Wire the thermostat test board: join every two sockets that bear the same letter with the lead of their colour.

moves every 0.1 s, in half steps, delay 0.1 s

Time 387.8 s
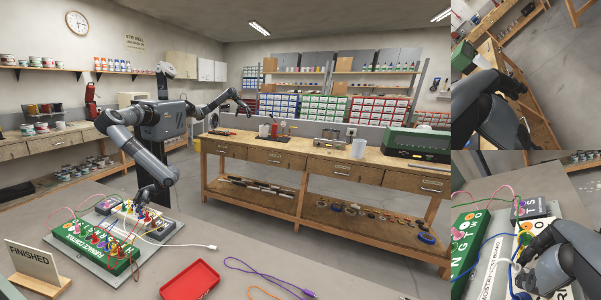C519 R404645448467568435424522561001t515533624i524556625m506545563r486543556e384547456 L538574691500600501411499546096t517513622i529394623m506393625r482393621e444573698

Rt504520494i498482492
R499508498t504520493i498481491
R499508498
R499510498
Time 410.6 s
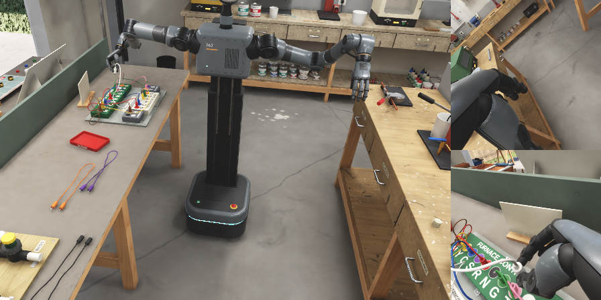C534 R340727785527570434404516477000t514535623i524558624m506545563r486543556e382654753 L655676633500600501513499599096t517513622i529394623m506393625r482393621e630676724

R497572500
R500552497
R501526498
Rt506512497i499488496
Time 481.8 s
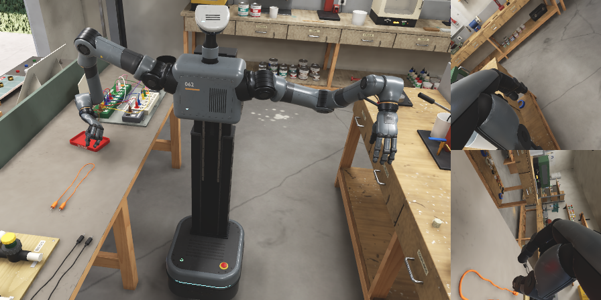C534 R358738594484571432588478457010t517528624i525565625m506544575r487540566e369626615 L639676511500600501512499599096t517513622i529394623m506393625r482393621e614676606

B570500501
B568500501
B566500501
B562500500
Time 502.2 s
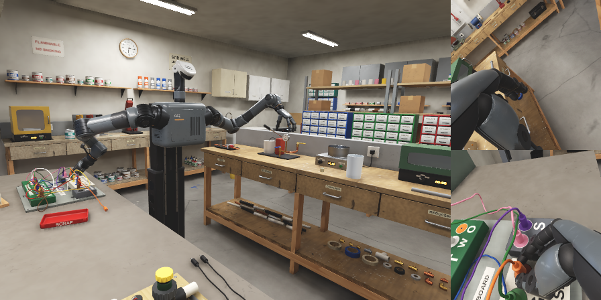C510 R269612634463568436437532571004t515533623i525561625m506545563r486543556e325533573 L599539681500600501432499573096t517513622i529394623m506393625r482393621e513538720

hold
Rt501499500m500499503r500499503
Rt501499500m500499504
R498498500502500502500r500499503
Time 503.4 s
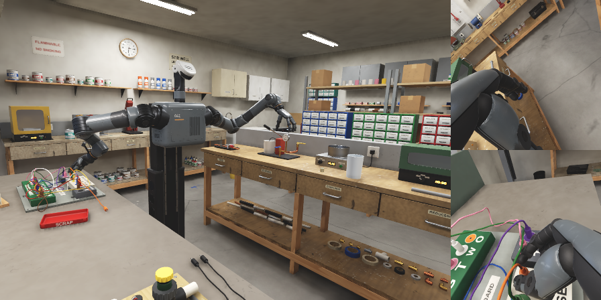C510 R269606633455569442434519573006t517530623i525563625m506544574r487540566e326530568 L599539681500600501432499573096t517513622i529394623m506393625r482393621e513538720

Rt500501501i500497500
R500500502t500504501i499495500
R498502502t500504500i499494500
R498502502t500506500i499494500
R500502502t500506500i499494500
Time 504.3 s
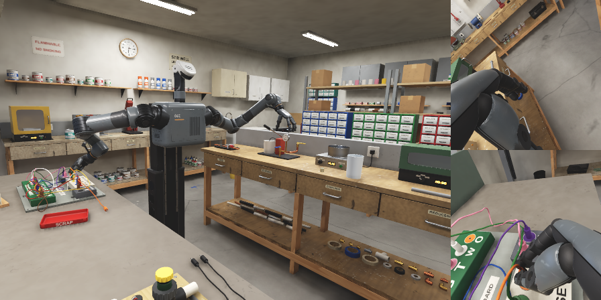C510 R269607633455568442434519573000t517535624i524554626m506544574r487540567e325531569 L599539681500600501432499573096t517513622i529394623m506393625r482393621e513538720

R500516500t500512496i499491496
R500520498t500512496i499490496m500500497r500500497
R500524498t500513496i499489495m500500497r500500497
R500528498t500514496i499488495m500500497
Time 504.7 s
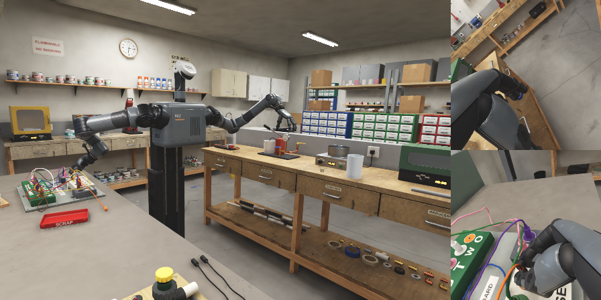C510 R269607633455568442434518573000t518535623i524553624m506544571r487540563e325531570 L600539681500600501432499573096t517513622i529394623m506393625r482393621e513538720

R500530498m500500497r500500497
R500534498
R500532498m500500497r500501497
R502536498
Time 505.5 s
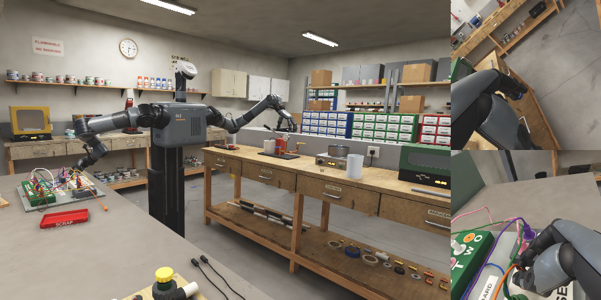C510 R268609634454567442433517573000t520533624i524551624m506544565r487542557e326533571 L601540681499600501432499573096t517513622i529394623m506393625r482393621e513538720

hold
hold
hold
hold
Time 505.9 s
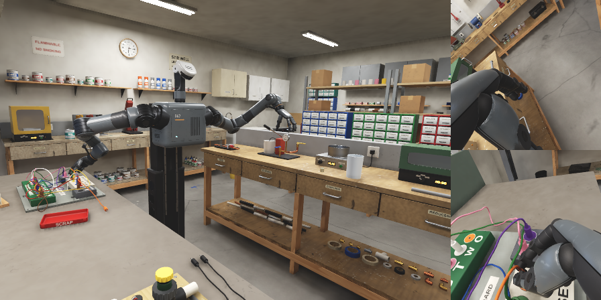C510 R268609634455567441433518572000t518533624i524550624m506545564r486542556e325532571 L600539681500600501432499573096t517513622i529394623m506393625r482393621e513538720

R496504500500500500500
hold
hold
R496504502
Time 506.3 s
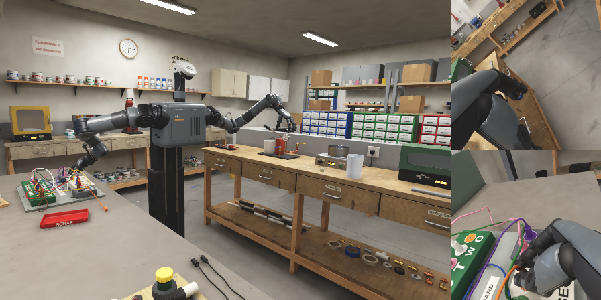C510 R268608633455567441433519572000t517534624i524550624m506545564r486542556e325532571 L600539681500600501432499573096t517513622i529394623m506393625r482393621e513538720

hold
R498502500500500500500
hold
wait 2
Ri499491496
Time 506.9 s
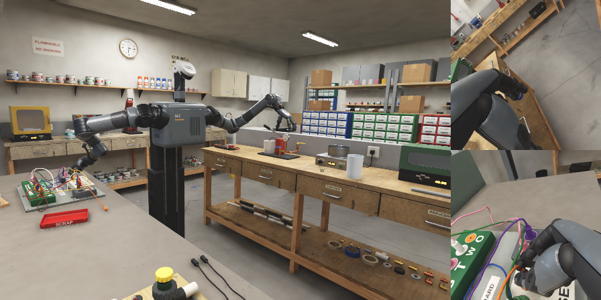C510 R268608633455567441433519572000t517535624i524551624m506545564r486542556e325532571 L600539681500600501432499573096t517513622i529394623m506393625r482393621e513538720

Rt501508497i500498498m500499503r500499503
Rt501499499i501508500m500498507r500497506
Rt500494500i501513501m500500508r500497507
Rt500494500i501513502m500500506r500499507
Rt500494500i501508501m500501505r500501505
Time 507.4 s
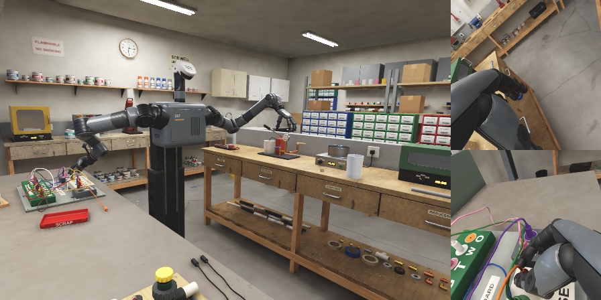C510 R268608633455567441433519572001t517532623i524557624m506543570r487540562e325532571 L599539681500600501432499573096t517513622i529394623m506393625r482393621e513538720

Rt500496500i500502500m500500503
Rt500499500
Rt500501500
hold
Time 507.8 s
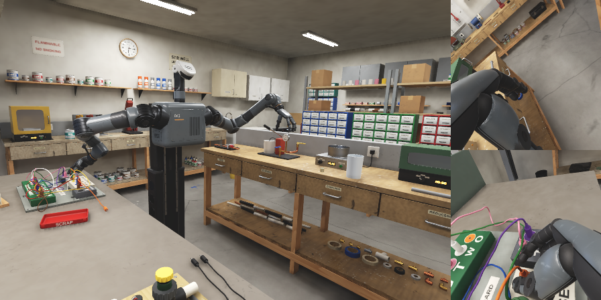C510 R267609633455567441433519572011t517527623i525564625m506544575r487540566e325532571 L599539681500600501432499573096t517513622i529394623m506393625r482393621e513538720

R502496506
R511482519502500500500
R522460526500502498500
R533432514492508495500
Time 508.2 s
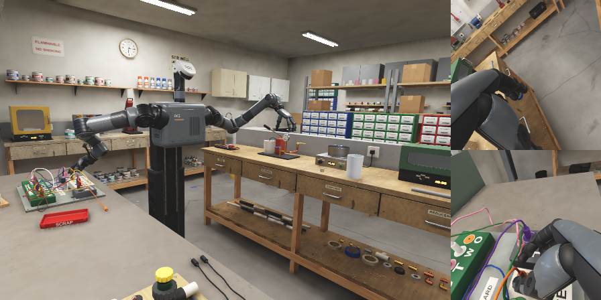C510 R268607635455567441433518572009t517528623i525564625m506544575r487540567e325532571 L599539681500600501432499573096t517513622i529394623m506393625r482393621e513538720

R542420493481516487500
R551446464468524478500
R558478442458530471500
R561496431454534469500
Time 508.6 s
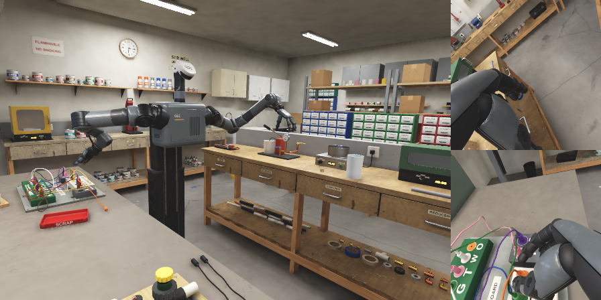C510 R277593634454563438444534576009t517528623i525564625m506544575r487541567e325522566 L599539681500600501432499573096t517513622i529394623m506393625r482393621e513538720

R561498431455534467500
R563496431457534463500
R565494431459534461500
R567496427461534461500
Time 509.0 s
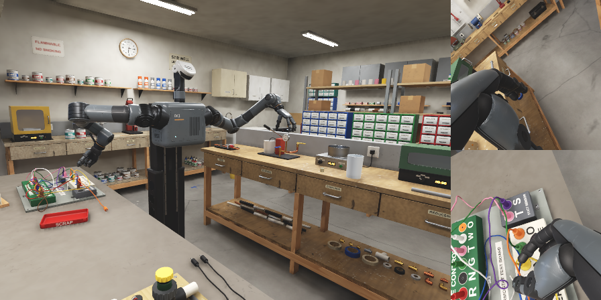C510 R290592619451554431476567570009t517528623i525564625m506544575r487541567e329512556 L599539681500600501432499573096t517513622i529394623m506393625r482393621e513538720

R565496425463532459500
R564496423465530455500
R566498423466530450500
R568498423470528448500
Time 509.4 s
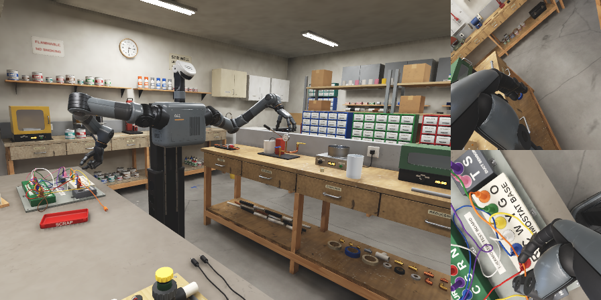C510 R304590604449550430515585550009t517528623i525564625m506544575r487541567e335502547 L599539681500600501432499573096t517513622i529394623m506393625r482393621e513538720

R568500421476524446500
R568504419480518441500
R568510419483514439500
R564520419489508437500
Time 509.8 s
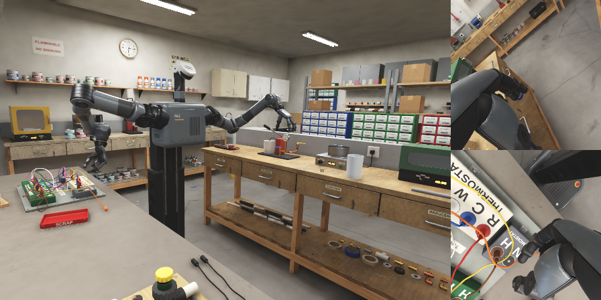C510 R319590587457556429556578528009t517528623i525564625m506544575r487541567e343494541 L599539681500600501432499573096t517513622i529394623m506393625r482393621e513538720

R562528419493502434500
R562532419499496434500
R562532419505492435500
R562534417510486439500
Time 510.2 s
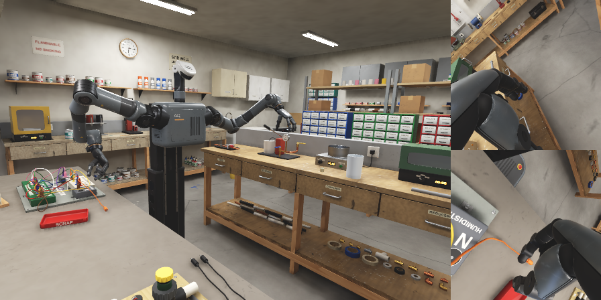C510 R334596570484567428586545523009t517528623i525564625m506544575r487541567e347491538 L599539681500600501432499573096t517513622i529394623m506393625r482393621e513538720

R564536415514482443500
R566538411520476444500
R564540413522474450500
R553548428519478462500
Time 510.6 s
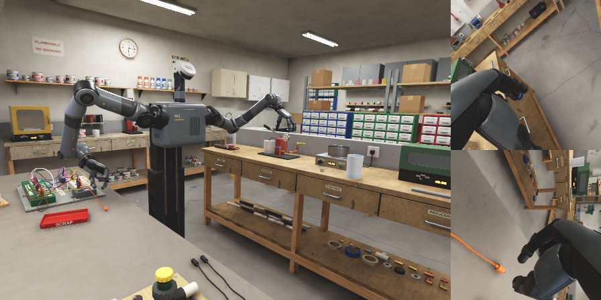C510 R350603552525573436592501538009t517528623i525564625m506544575r487541567e347492537 L599539681500600501432499573096t517513622i529394623m506393625r482393621e513538720

R538554449514484477500
R520552474507492489500
R506540494
R500520502
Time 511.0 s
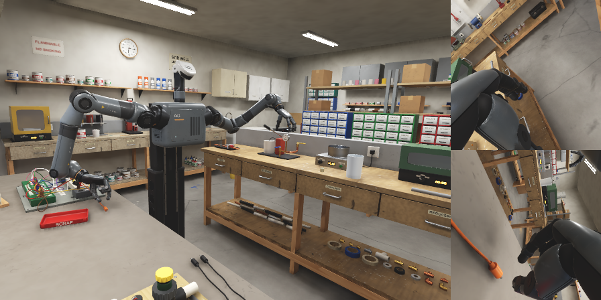C510 R359614541547572449585479549009t517528623i525564625m506544575r487541567e343501538 L599539681500600501432499573096t517513622i529394623m506393625r482393621e513538720

R500506502
hold
hold
hold
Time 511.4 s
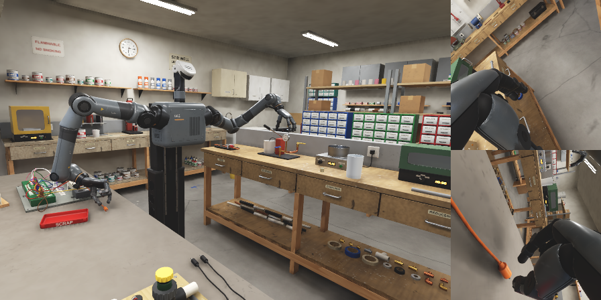C510 R359616541547572449585479549009t517528623i525564625m506544575r487541567e342503538 L599539681500600501432499573096t517513622i529394623m506393625r482393621e513538720

hold
R498500502
hold
hold
hold
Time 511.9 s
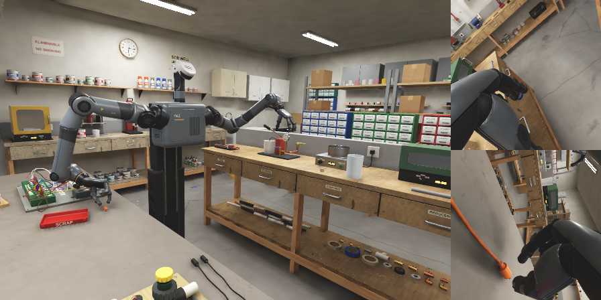C510 R359616542547572449585479548009t517528623i525564625m506544575r487541567e342503538 L599539681500600501432499573096t517513622i529394623m506393625r482393621e513538720

R502500500
R504504500500502500500
R506506498500504500500
R508506497500506500500
R508506497500506500500
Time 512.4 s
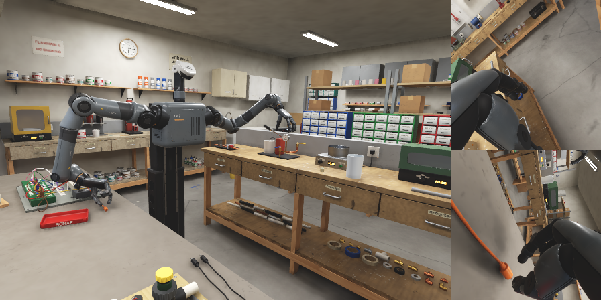C510 R360617541546572448586479547009t517528623i525564625m506544575r487541567e342504538 L599539681500600501432499573096t517513622i529394623m506393625r482393621e513538720

R506506498500506500500
R506506498500504500500
R506508498500504500500
R506508498500504500500
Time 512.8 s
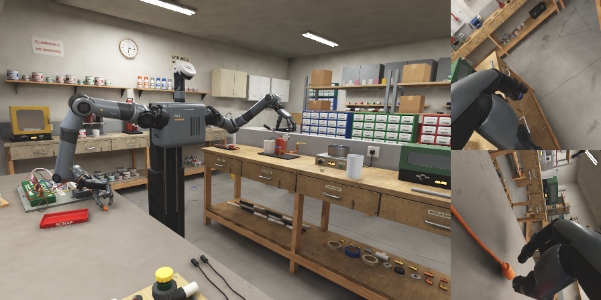C510 R361619541544572446588479544009t517528623i525564625m506544575r487541567e341505538 L599539681500600501432499573096t517513622i529394623m506393625r482393621e513538720

R502510498
R500512500
R500512500
R500510500
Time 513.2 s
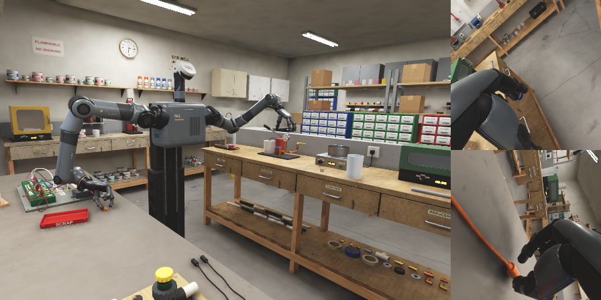C510 R362621540543572446588479542009t517528623i525564625m506544575r487541567e341506539 L599539681500600501432499573096t517513622i529394623m506393625r482393621e513538720

R500510500
R500512500
R500512500
R500500500
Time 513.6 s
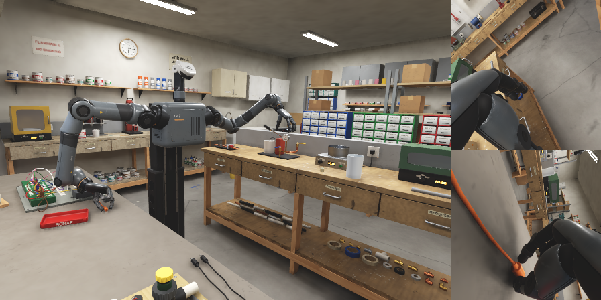C510 R362623541543572445588479542009t516529623i525564625m506544575r487541567e340509539 L599539681500600501432499573096t517513622i529394623m506393625r482393621e513538720

hold
hold
R500500500
hold
hold
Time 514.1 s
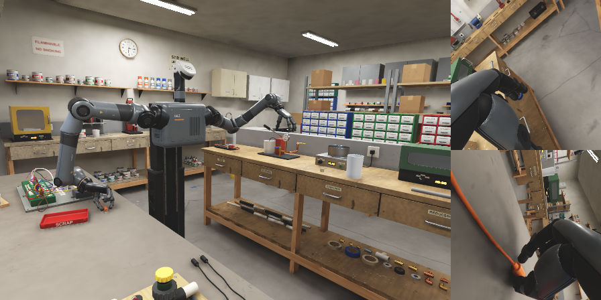C510 R362623540543572446588479542009t517528623i525564625m506544575r487541567e340508539 L599539681500600501432499573096t517513622i529394623m506393625r482393621e513538720

R498506500t501501500
R500512500t500504500i499496500
R500514500
Rt502504500
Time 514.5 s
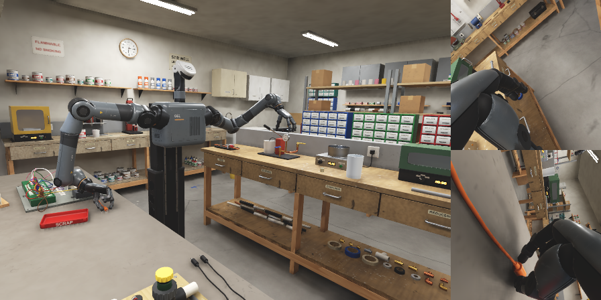C510 R361623541543572445588479542008t515530623i525564625m506544575r487541567e340509539 L599539681500600501432499573096t517513622i529394623m506393625r482393621e513538720

R500514498500500502500t502504500i500496500
Rt502504500i500496500
Rt501501500
R496510496t502503499i500497499
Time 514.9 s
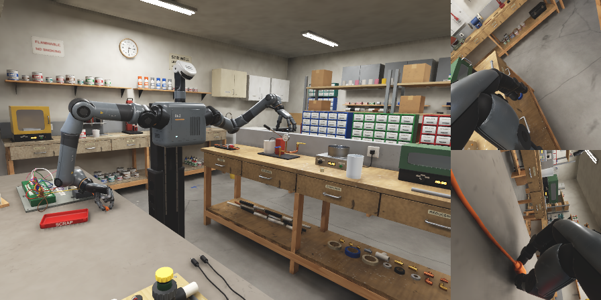C510 R362623541544571445588478542003t516533623i525560625m506544575r487541567e340510539 L600539682500600501432499573096t517513622i529394623m506393625r482393621e513538720

R496486496t502510497i499490496m500500497r500500498
R492456499500498504500t503516494i499484493r500500497
R469426518502492504500t502514496i499486495m500500497
R441410540506486506500t502508498i500492497m500500497r500500497
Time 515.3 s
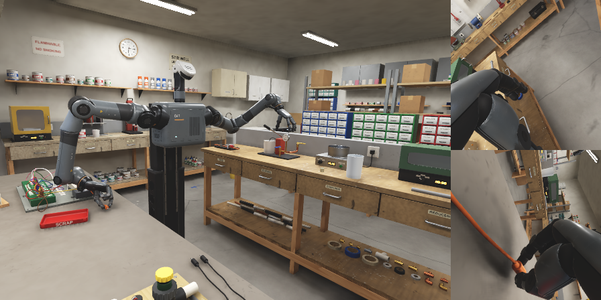C510 R361619541543572446588479543000t516535623i525559624m506544572r487541565e341505538 L599539681500600501432499573096t517513622i529394623m506393625r482393621e513538720

R420416554511478509500t502509498i499490497m500500497r500500497
R406428561513470513500t503511497i499488496m500500497
R398436562515464517500t503514496i499487495m500500497r500500497
R398438562518458521500t504515495i499485494m500500497
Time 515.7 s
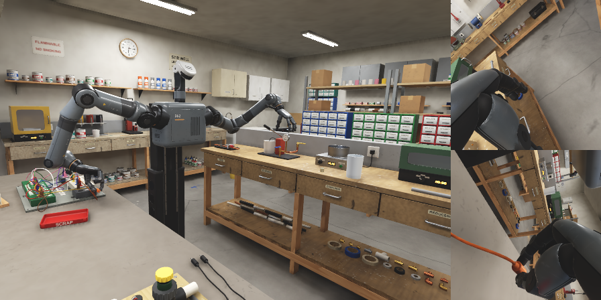C510 R345602552545579458582482555000t515535623i525559625m506544569r487541561e346494537 L600539681500600501432499573096t517513622i529394623m506393625r482393621e513538720

R402436561518452525500t504516494i499484493m500500497r500501497
R406436561516448529500t504517494i499483493m500500497
R414442559514448531500r500501498
R422448554512450531500
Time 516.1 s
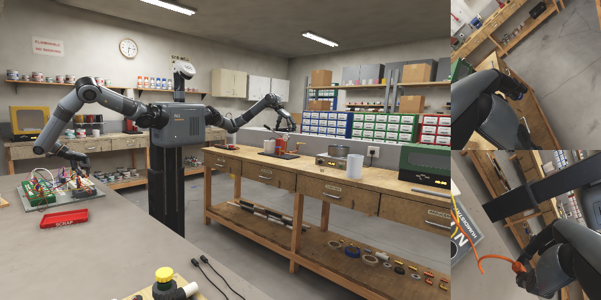C510 R324589566540590483562487578000t515536623i525558624m506544565r487541558e352487536 L599539681500600501432499573096t517513622i529394623m506393625r482393621e513538720

R424450552508448531500m500501499r500501499e548488472
R424450552507444534500e557500462
R426450556503442536500e556500468
R428452555499442538500
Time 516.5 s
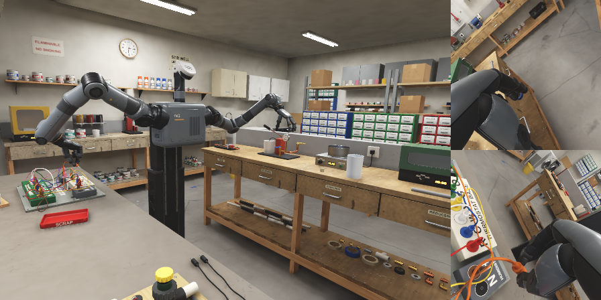C510 R306578579521598500530493595000t514536623i525558624m506545564r486542557e361484531 L599539681500600501432499573096t517513622i529394623m506393625r482393621e513538720

R436454553495448534500
R445462544494454529500
R455472535496464524500
R466480527497474518500
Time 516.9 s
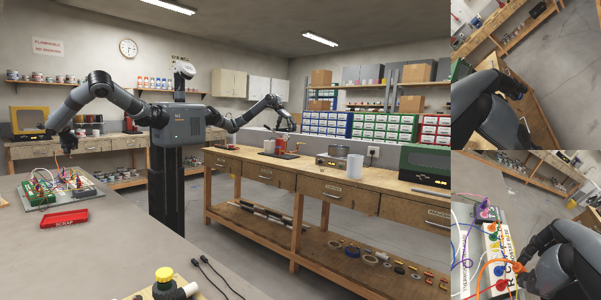C510 R292569589497600500493500600000t514536623i525558624m506545564r486543557e368482529 L599539681500600501432499573096t517513622i529394623m506393625r482393621e513538720

R481488515497484512500t506516495
Rt506511497i499488496
R498498500500498502500t505507499i499493498
R500500500
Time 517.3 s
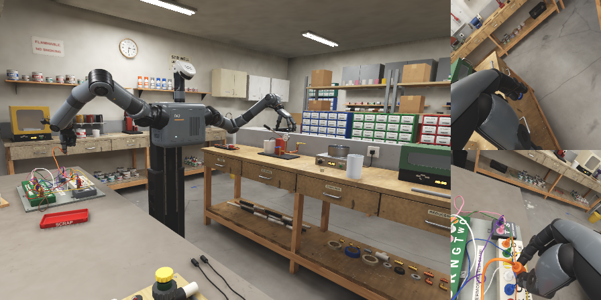C510 R287566593488599497480501598000t515535623i525558625m506545564r486543557e368481529 L599539681500600501432499573096t517513622i529394623m506393625r482393621e513538720

hold
hold
B494500500
B482500500
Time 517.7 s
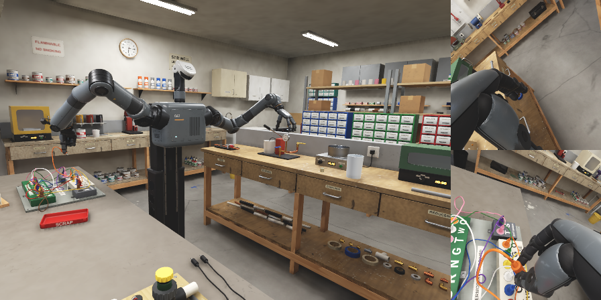C510 R286566593488599497480501598001t517534624i525559625m506545564r486543557e368481529 L599539681500600501432499573096t517513622i529394623m506393625r482393621e513538720

B466500500
B453500500
B446500500
B445500500
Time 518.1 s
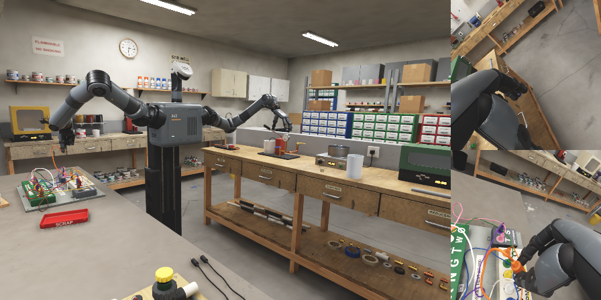C510 R279566601488599497480500598001t517534624i525559625m506545564r486543557e360481539 L592539689499600501432499573096t517513622i529394623m506393625r482393621e505538729

B450500500
B461500499
B476500499
hold
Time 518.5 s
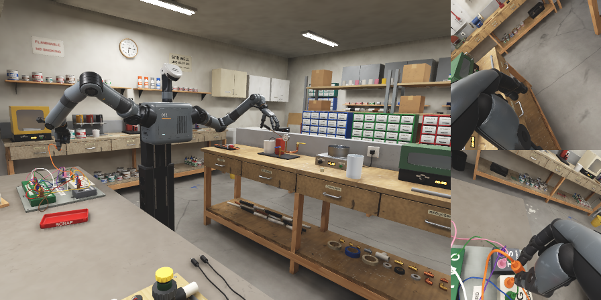C510 R263567619488599497480501598001t517534624i525559625m506545564r486543557e345481554 L575538707500600500432500573096t517513622i529394623m506393625r482393621e490539745

hold
Rt501508497
hold
hold
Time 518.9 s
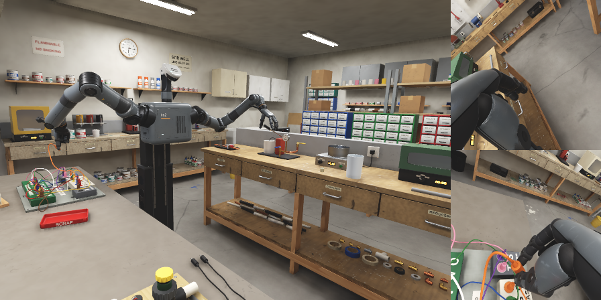C510 R262566619488599497480501598001t516535624i525559625m506545564r486543557e344481556 L575539707500600501432499574096t517513622i529394623m506393625r482393621e489538746

hold
hold
hold
hold
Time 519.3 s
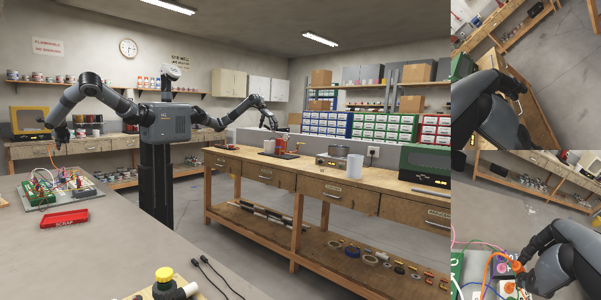C510 R262567620488599497480501598001t516535623i525559625m506545564r486543557e344481556 L575539708500600501432499574096t517513622i529394623m506393625r482393621e489538746

hold
hold
R482508505496490504500
R466518507491478511500
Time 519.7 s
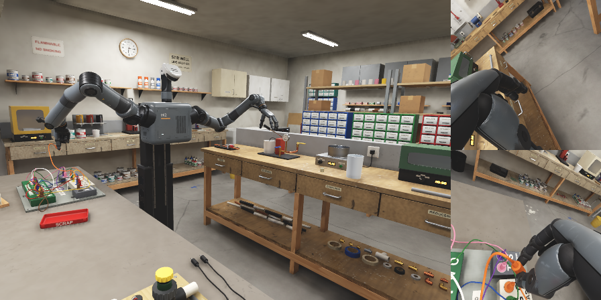C510 R262566620488599497480501598001t516535623i525559625m506545564r486543557e344481556 L575539707500600501432499574096t517513622i529394623m506393625r482393621e489538746

R454524507487468515500
R446526508485464519500t502509497i499490496e452492534
R447528512487464519500t503512496i499487495e445492544
R455526513487468515500t503514496i499486495e446492550
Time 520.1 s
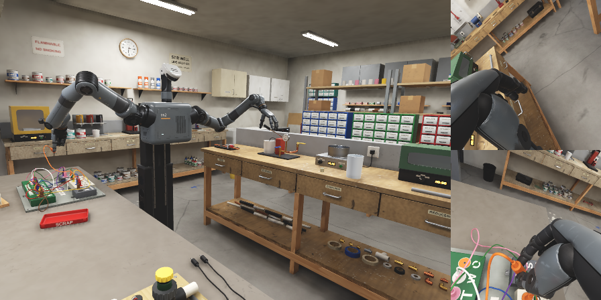C510 R253571620480597484459506591001t516535623i525559625m506545564r486543557e336479561 L575539707500600501432499574096t517513622i529394623m506393625r482393621e489538746

R463524513487472511500t504516495i499485494e449504544
R463522511489474511500t504517494i499483493
R456524507485468511500
R444528502481460513500
